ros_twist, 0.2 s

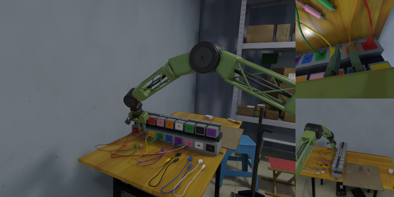R 1093 -193 61, 0 -39 -92, 100 0 0, 26. Base. Camera 457 751 472, 53 -83 -18, -84 -54 1

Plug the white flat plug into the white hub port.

twist: {linear: {x: -0.204, y: 0.043, z: 0.001}, angular: {x: 0.00, y: 0.00, z: 0.00}}
gripper: {position: 0.026}
cmd_vel: {linear: {x: 0.000, y: 0.000}, angular: {z: 0.00}}
